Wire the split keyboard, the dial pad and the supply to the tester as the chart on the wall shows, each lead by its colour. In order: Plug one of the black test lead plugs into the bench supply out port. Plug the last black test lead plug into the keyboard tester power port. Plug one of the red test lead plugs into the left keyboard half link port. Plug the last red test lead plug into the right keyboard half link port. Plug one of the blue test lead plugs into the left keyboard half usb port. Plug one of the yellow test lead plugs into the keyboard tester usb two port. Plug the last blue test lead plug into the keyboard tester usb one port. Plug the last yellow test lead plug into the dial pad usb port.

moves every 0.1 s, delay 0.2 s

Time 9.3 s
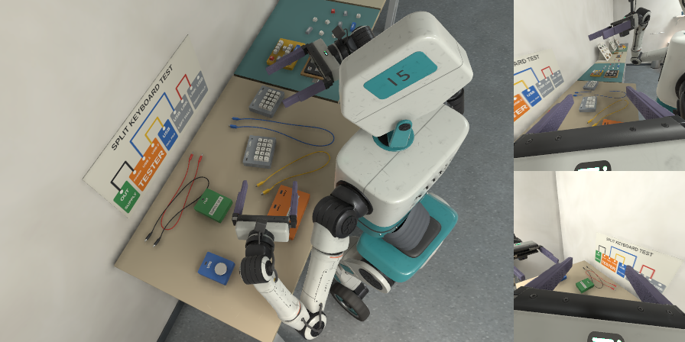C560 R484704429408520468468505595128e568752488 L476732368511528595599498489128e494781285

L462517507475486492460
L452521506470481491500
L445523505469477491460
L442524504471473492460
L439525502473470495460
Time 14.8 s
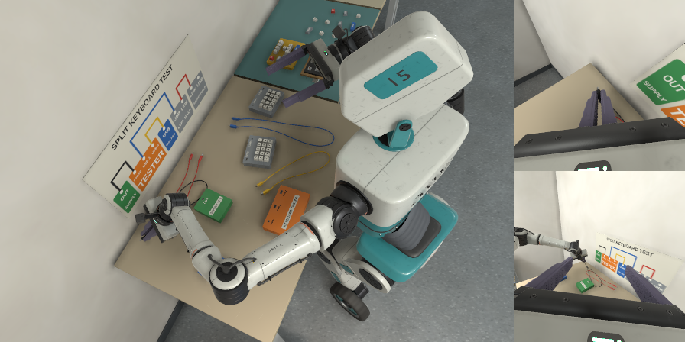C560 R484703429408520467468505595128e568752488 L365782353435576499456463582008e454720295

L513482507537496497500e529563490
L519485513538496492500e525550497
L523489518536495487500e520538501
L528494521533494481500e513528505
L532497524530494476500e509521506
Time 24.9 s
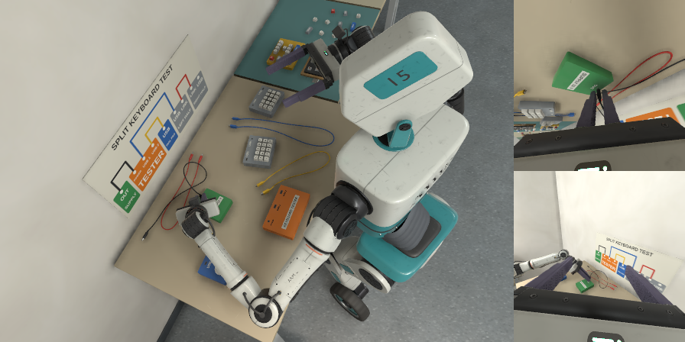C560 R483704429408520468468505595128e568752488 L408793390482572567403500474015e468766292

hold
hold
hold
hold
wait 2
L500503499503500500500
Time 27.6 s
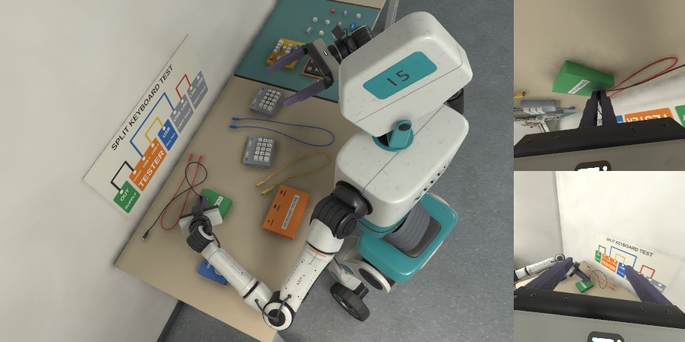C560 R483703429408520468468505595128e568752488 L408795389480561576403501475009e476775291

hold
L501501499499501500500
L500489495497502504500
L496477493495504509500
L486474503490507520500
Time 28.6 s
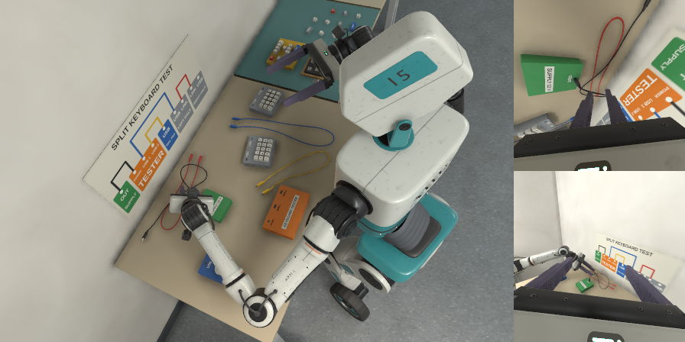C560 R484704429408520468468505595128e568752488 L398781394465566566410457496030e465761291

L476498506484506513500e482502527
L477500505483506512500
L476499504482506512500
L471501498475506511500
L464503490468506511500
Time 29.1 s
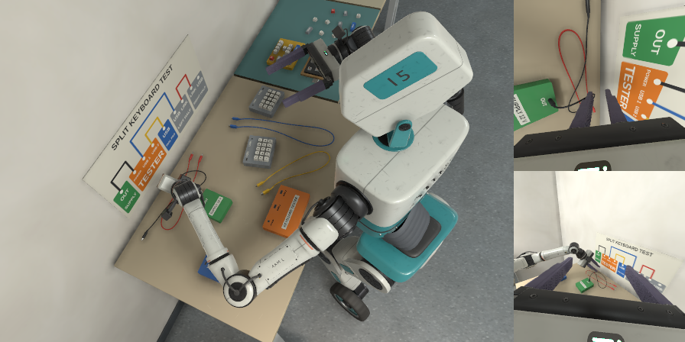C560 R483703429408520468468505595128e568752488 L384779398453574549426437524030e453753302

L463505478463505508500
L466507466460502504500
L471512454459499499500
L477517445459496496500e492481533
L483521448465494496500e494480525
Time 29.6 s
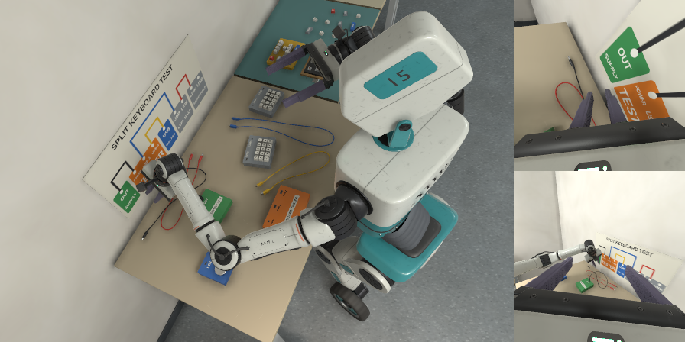C560 R484703429408520468468505595128e568752488 L366782387447585500437460566030e443751326

L488522457474494497500e497488519
L493520472485496498500e499496511
L496514486494498500500e499499504
L498508495
L499505499500500500500
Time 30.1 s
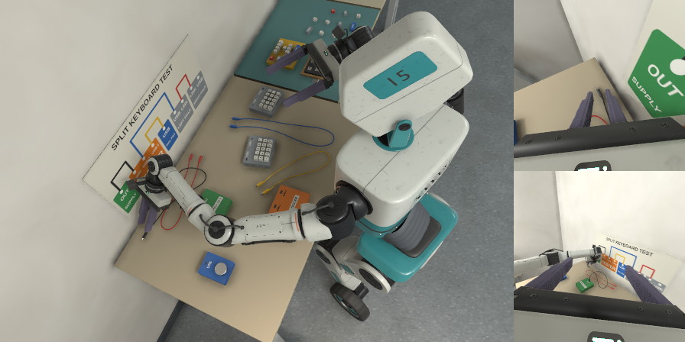C560 R483704429408520468468505595128e568752488 L359792364455577455429500571030e441744339

hold
hold
hold
L497503500501506498500
L494506500503512497500
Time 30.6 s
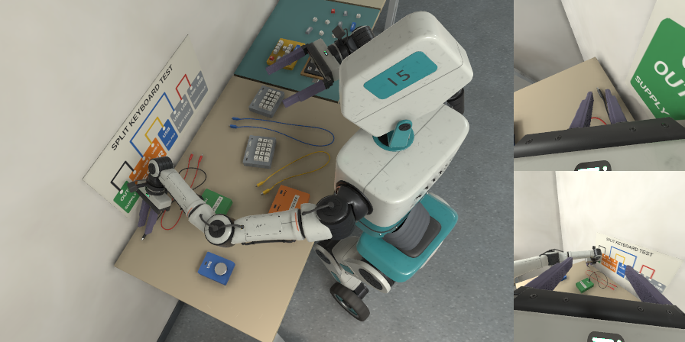C560 R483704429408520468468505595128e568752488 L359794364455577455429500571030e441744340

L493509499503513497500
L493510499502511497500
L495509500
L497507499501502500500
hold
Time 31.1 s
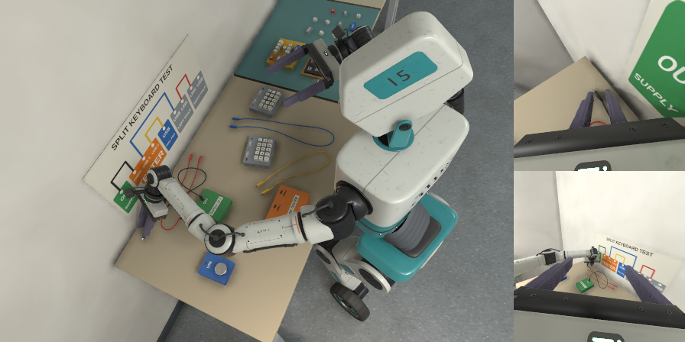C560 R483704429408520468468505595128e568752488 L356798364451580466443500582030e441744333

hold
hold
L500500500500500500470
hold
hold
hold
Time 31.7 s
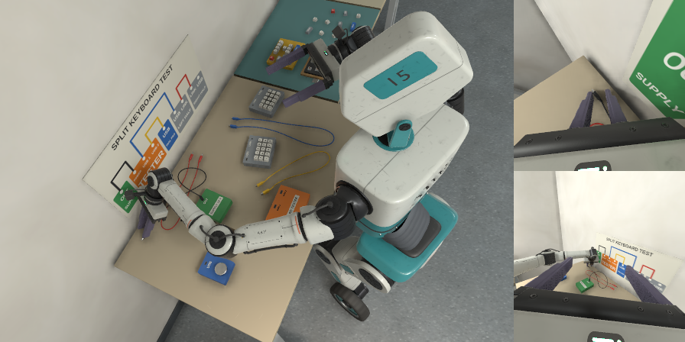C560 R483704429408520468468505595128e568752488 L355799363451580467444500583028e441745332

hold
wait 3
L502499501500500500530
L503498502499499501500
L503498501497496504500
L503498501494494507500
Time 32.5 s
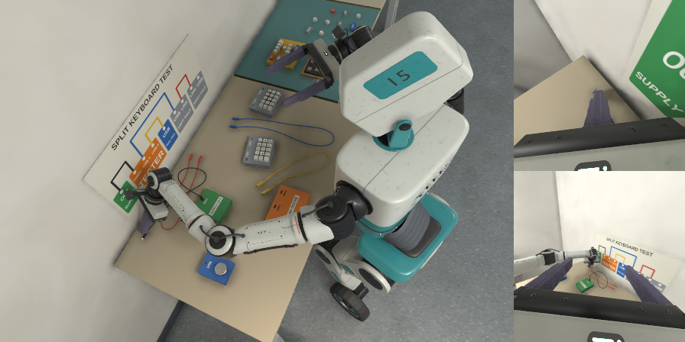C560 R483704429408520468468505595128e568752488 L356799364451580467444500583000e441745332

L503498499491491509500
L502498499491490511500e500502520
L501498499492492510500
L501498498494495508500e499496511
L500500499497497504500
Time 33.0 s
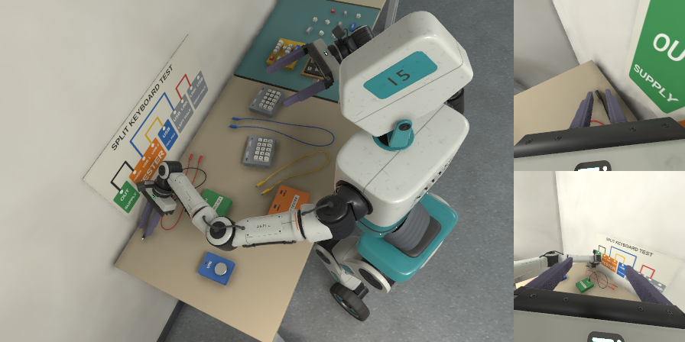C560 R483703429408520468468505595128e568752488 L357798364445567450433500574030e441746338

hold
L500500500500500500500
hold
hold
L499503499
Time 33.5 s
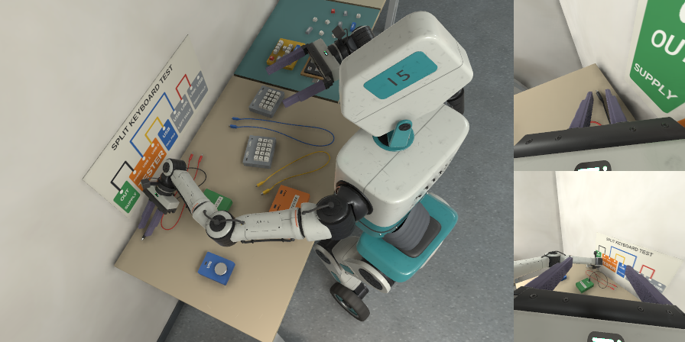C560 R483704429408520468468505595128e568752488 L357798363444561445430500571030e441746342

L497506497
L496508497e500498501
L496508497e500498501
L497506498e500499501
L499505499
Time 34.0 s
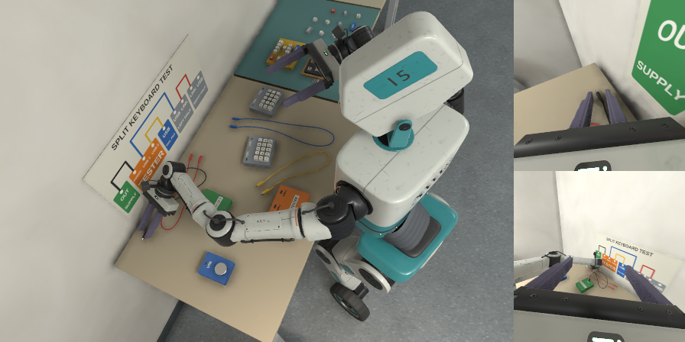C560 R483704429408520468468505595128e568752488 L356800362444561445430500571030e441746342

L500502499
hold
hold
L500501499500500500470
hold
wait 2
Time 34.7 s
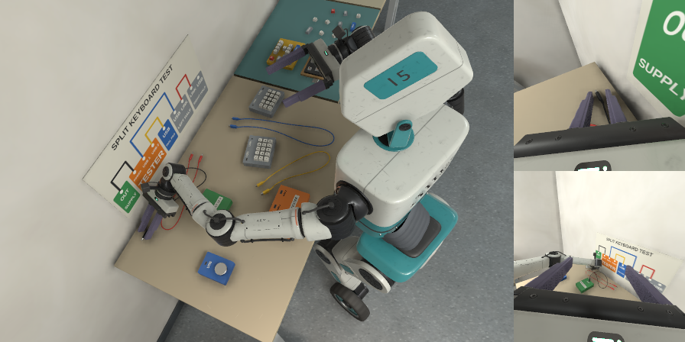C560 R484703429408520468468505595128e568752488 L355802362443561445430500572030e441745342

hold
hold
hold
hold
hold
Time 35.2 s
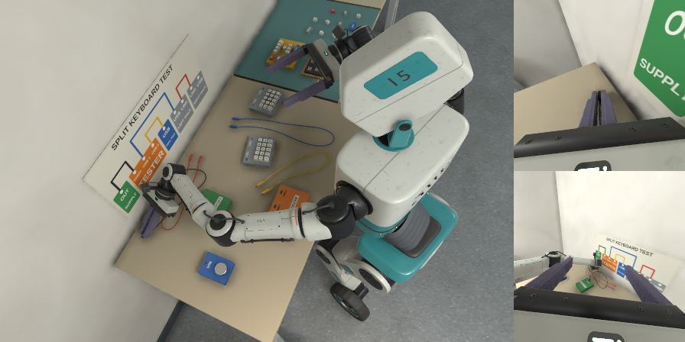C560 R484703429408520468468505595128e568752488 L355802361443561445430500572009e441745342

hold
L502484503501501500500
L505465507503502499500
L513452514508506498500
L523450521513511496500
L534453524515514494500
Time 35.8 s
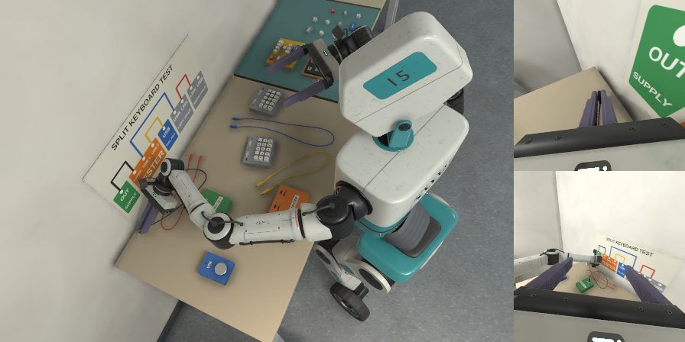C560 R483704429408520468468505595128e568752488 L356794363443563447431498573009e440742339

L544459525515515492500
L553467522514516490500
L559475519512515488500
L564482515510515485500
L567489511508515482500
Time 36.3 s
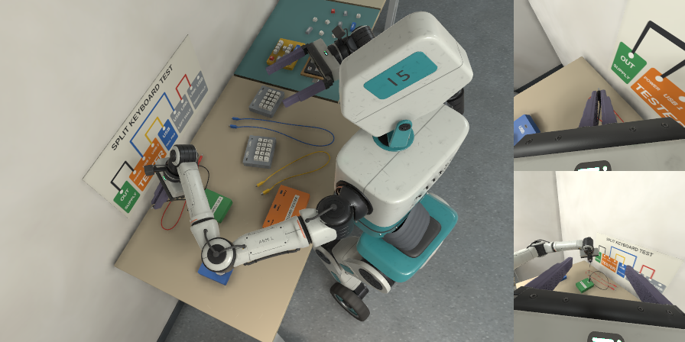C560 R483704429408520468468505595128e568752488 L380769376442580485454483587009e442733319

L570496506506514479500
L572501501504514477500
L573507496502514474500e507496483
L573511492501514471500e507497483
L572516488500514468500
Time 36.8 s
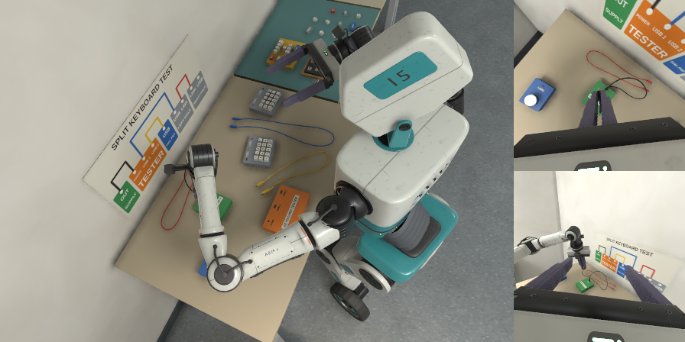C560 R483704429408520468468505595128e568752488 L417766380472596508472484595009e446730307

L571522484498514466500
L566527480497514464500
L560531477497514463500
L546532479497511467500
L530530483498508474500
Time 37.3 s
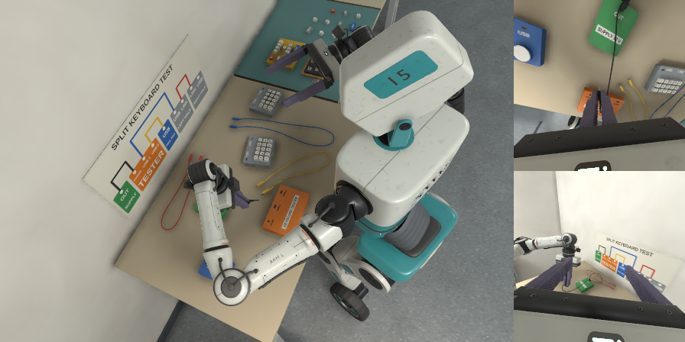C560 R484704429408520468468505595128e568752488 L454777372534594505493497600009e451731299

L516523489499504486500
L506516495499501496500
L502509499
L500505500
hold
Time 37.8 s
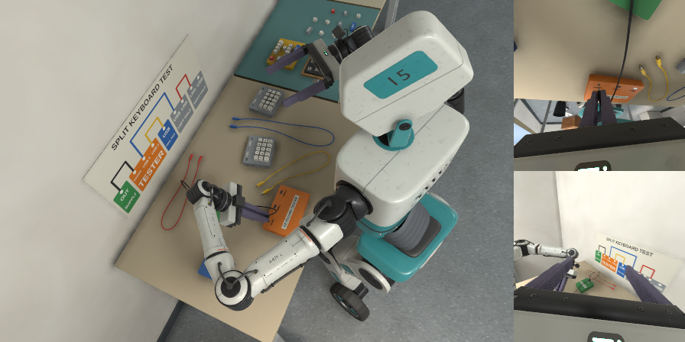C560 R484703429408520468468505595128e568752488 L466790366562579498502500600009e452734297

hold
L500500500
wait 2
L500502501
L499504501
L499505500
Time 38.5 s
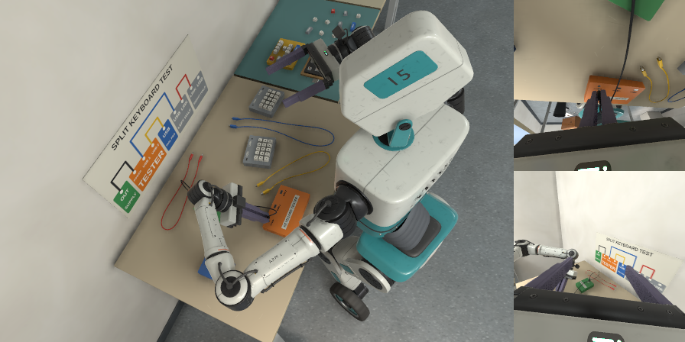C560 R483704429408520468468505595128e568752488 L466790366561579498502500600009e452734297

L500505500
L500505500
L500506500
L500508500
hold
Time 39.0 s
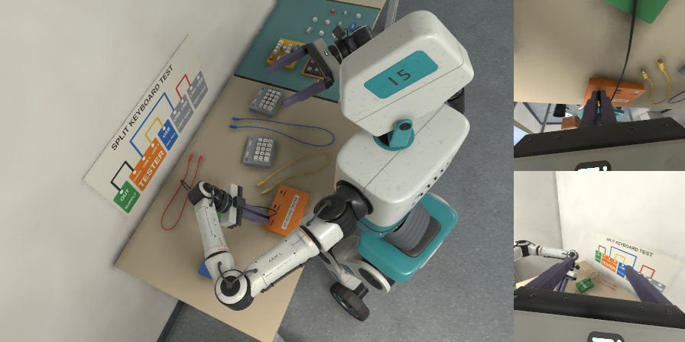C560 R484703429408520468468505595128e568752488 L466792366562579498502500600009e452735297

hold
hold
L499502500
L500497500
hold
L501499500
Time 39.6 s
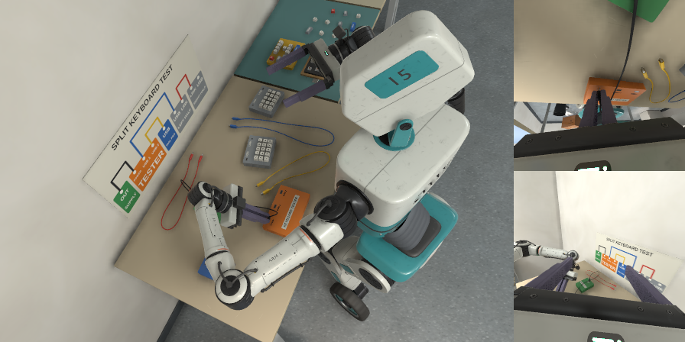C560 R484704429408520468468505595128e568752488 L466792366563578498503500600009e452735297

L501501500
L500503500
L500505500
L500506500
L500507500
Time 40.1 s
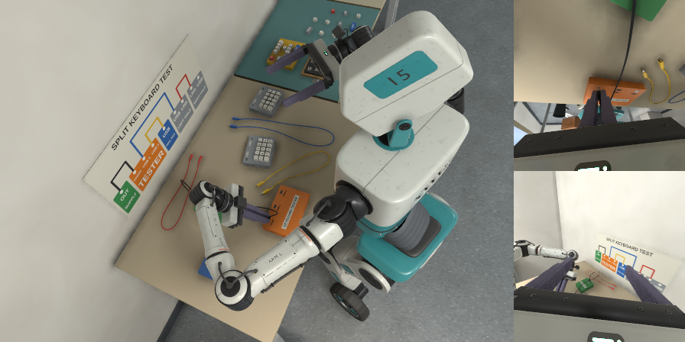C560 R483703429408520468468505595128e568752488 L467792366561579498502500600009e452735297

hold
hold
L496501500
L494496500
hold
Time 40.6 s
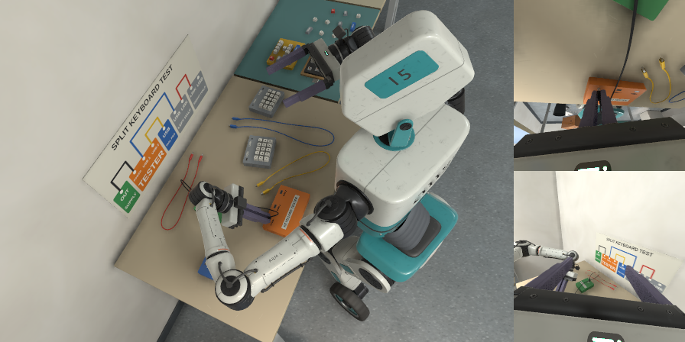C560 R484703429408520468468505595128e568752488 L467793366563578498503500600009e452735297

hold
L500502500
L500504500
L500505500
L500505500
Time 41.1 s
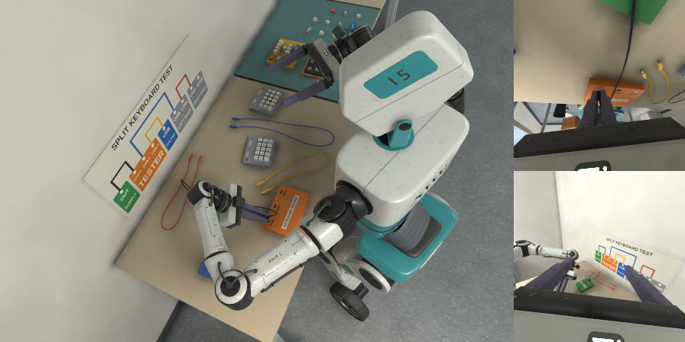C560 R484703429408520468468505595128e568752488 L465792366561579498502500600009e452735297

L500506500
hold
L499506500
hold
hold
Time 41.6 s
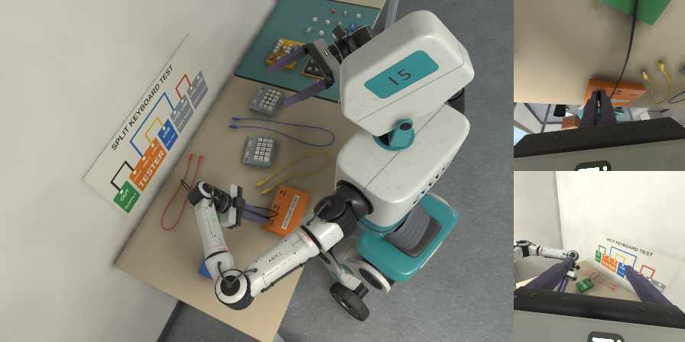C560 R484703429408520468468505595128e568752488 L466793366562578498503500600009e452735298

L498509500
L498512500500500502500
L497515499
L496517499500499504500
L494516499
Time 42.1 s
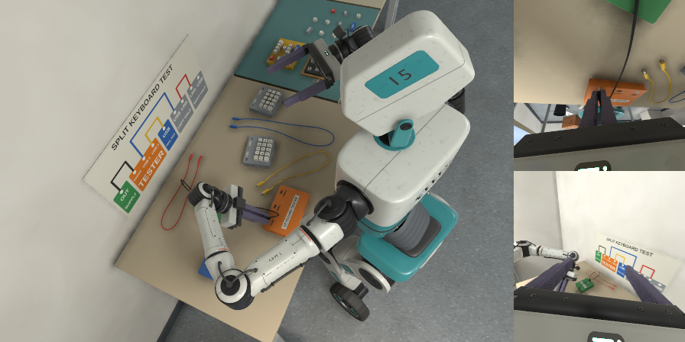C560 R484703429408520468468505595128e568752488 L466793366563578498503500600009e452735298

L493514499
L494512499499499504500
L494510500
L495505500500500502500
L495500500
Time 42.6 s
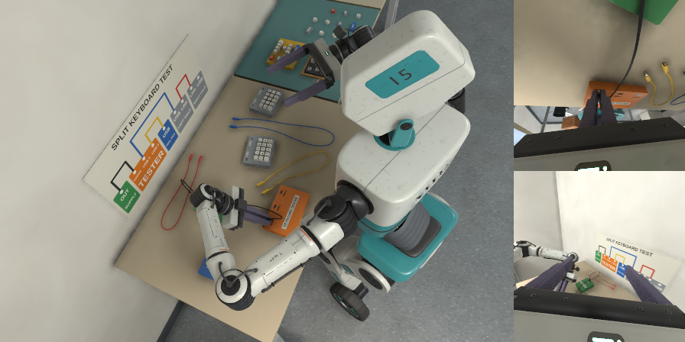C560 R484703429407520468468505595128e568752488 L467796366563578498503500600009e452735297

L497497501500500501500
L499495501
hold
L500499500
hold
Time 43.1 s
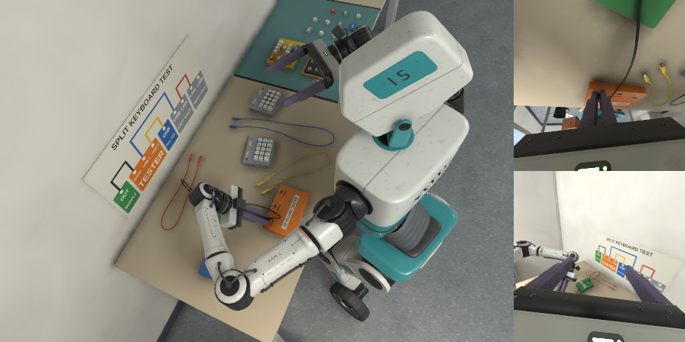C560 R483703429408520468468505595128e568752488 L465795366561579498503500600009e452735298

hold
L501501500500500502500
L501503500500500504500
L500504499500500505500
L500506499500500505500
L501508499500500506500
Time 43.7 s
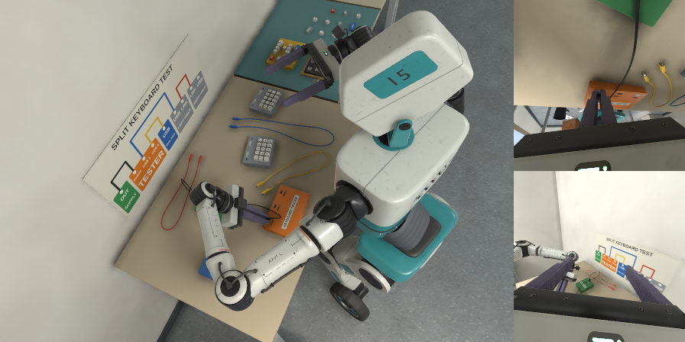C560 R483703429408520468468505595128e568752488 L466795366559581498503500600009e452735297

L501509500500500505500
L501511499500500503500
L501512499
hold
L501511499
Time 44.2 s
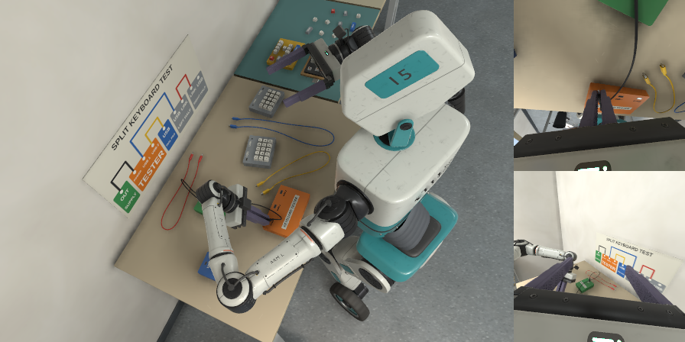C560 R484703429408520468468505595128e568752488 L466796366551586498503501600009e453734295

L501505500
L501499500500500499500
L501496501501500498500
L501494501
hold
L500498500
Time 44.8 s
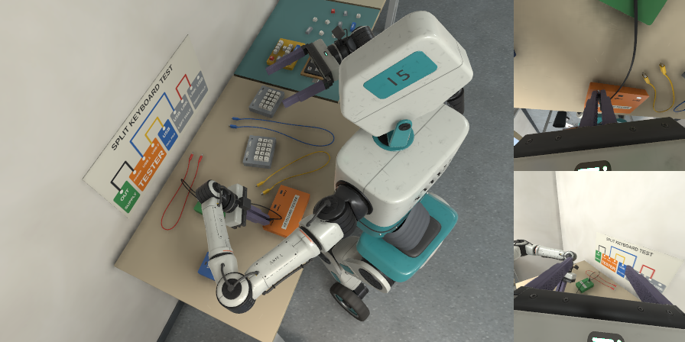C560 R483704429408520468468505595128e568752488 L466795366553585499503500600009e453734295

hold
hold
L500500500500500500510
L500501500500500500506
hold
hold
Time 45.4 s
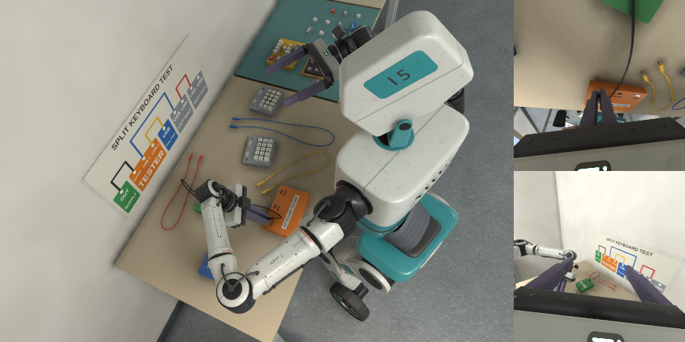C560 R483703429408520468468505595128e568752488 L466794366553585499503500600009e453733295

L500500500
hold
hold
L500499500
L500498500500500500485
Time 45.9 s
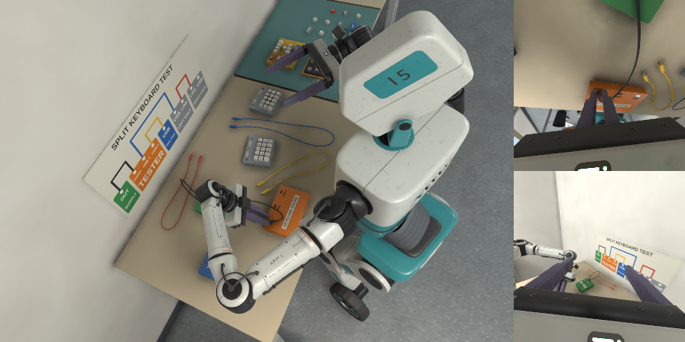C560 R483703429408520468468505595128e568752488 L466794366553585499503500600015e453733295

hold
hold
hold
L500497500500500500534
L501495500500499500500
L503494499500497501500
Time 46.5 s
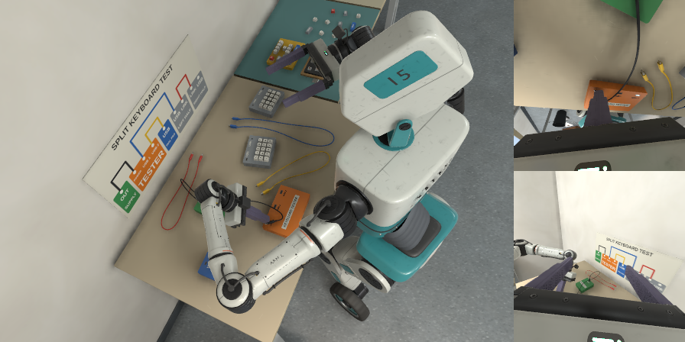C560 R483703429408520468468505595128e568752488 L466794366553585499503500600000e453733295

L505495497500495502500
L505496496500495502500
L505498496500496502500
L503500498500497501500
hold
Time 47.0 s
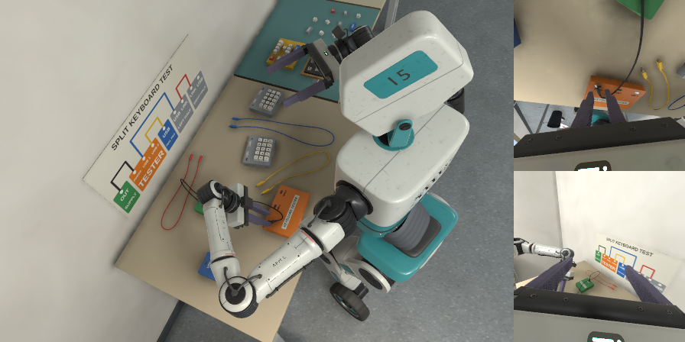C560 R484703429408520468468505595128e568752488 L468791365551586502497500600034e456731292

L500500500
hold
hold
L501503500500497501492
L503506500500494502500
L505509500500492502500
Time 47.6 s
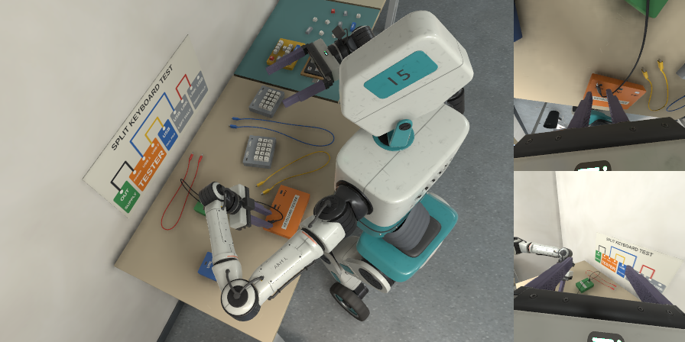C560 R483704429408520468468505595128e568752488 L469791364550587503494500600034e457730290

L505510500500492502500
L503509500
L502506500
hold
hold
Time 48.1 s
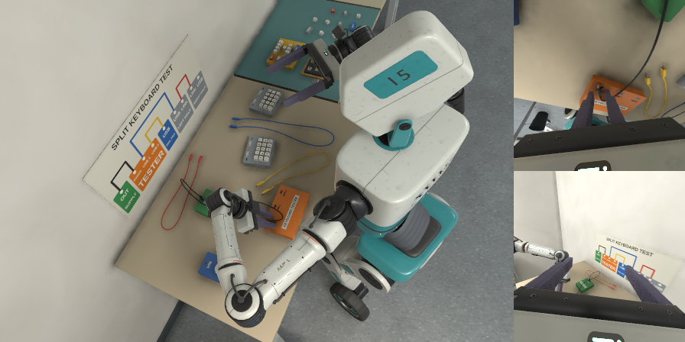C560 R484703429408520468468505595128e568752488 L470795364546588508483500598026e460728287

L500500500500499500474
hold
L500500500
hold
hold
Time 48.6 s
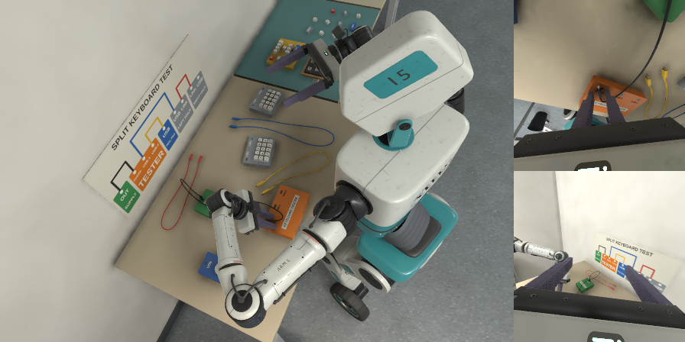C560 R483704429408520468468505595128e568752488 L471796364546588509482500598026e460728287

hold
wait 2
L498496499
L495491498
L489487496
L481485493500499500500e501501498
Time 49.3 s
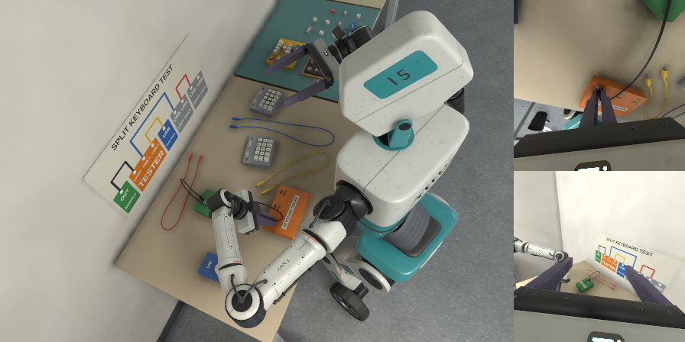C560 R483704429408520468468505595128e568752488 L470795364546588509482500598009e460728286

L470488489499497500500e502501497
L460494485499495500500e501500498
L454498484500493501500e499500500
L451500484500493501500e497503503
L451502489500494501500
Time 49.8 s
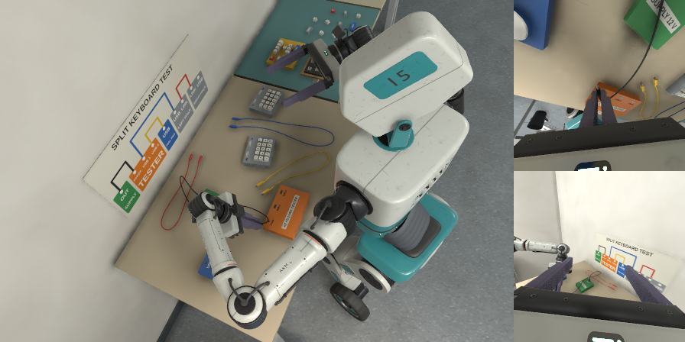C560 R484703429408520468468505595128e568752488 L457789359546588511477500597009e461727286

L452504496499494501500
L452506504499494501500
L453508510500494501500
L454509512500495501500
L455509511499495501500
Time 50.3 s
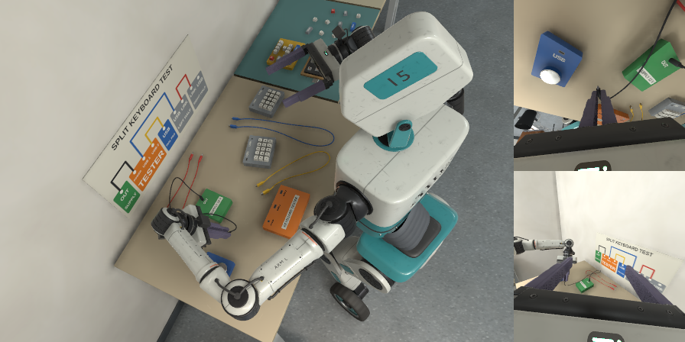C560 R484703429408520468468505595128e568752488 L431790355544588516465500594009e455731292

L461512510499496501500
L469515508500497501500e486506530
L478518506e492505522
L486518504e495504515
L493514502
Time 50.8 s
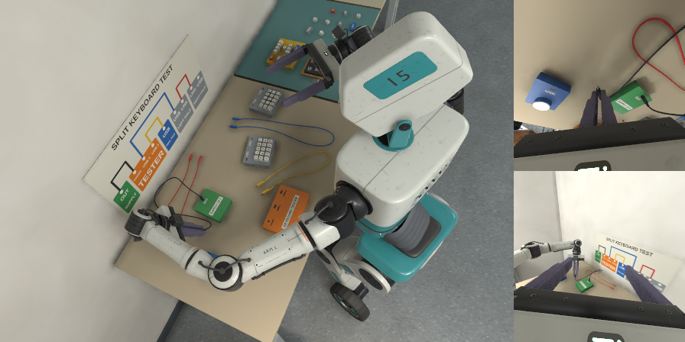C560 R483703429408520468468505595128e568752488 L409796360543588520458500591009e446737310

L497508501500500501513
L499504501
hold
hold
hold
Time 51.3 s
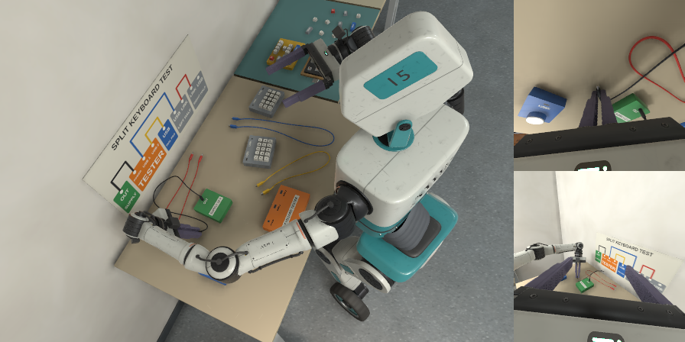C560 R484704429408520468468505595128e568752488 L405802361542588520458500591009e444739314

hold
L500498500499500500500
L502488499493501503500
L505477499487502507505
L508478500483502514500
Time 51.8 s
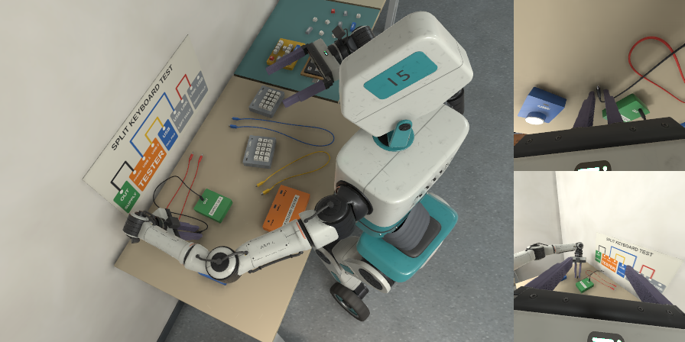C560 R483704429408520468468505595128e568752488 L405802361542589520458500591022e444739315

L508484500480503520500
L507489501481503526500
L505492503485503532500
L504496503488503535500
L501498502491503536500
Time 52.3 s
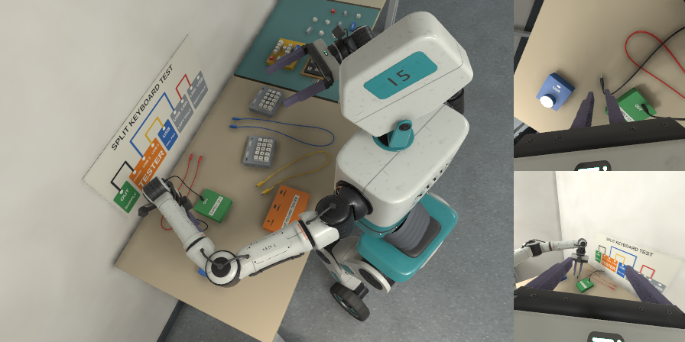C560 R483704429408520468468505595128e568752488 L408792361513599488458516589027e445734310

L499500502493503534500
L497502502495503530500
L496505502497502522500
L496508500499502511500
L497508499500501504500
